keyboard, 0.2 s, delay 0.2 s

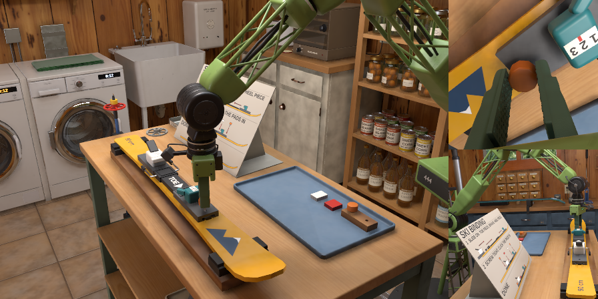R -59 532 890, 0 100 0, -12 0 99, 26. Base. Camera 1487, -1 40 92, 100 2 0

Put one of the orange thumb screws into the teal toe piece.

> f2 x26
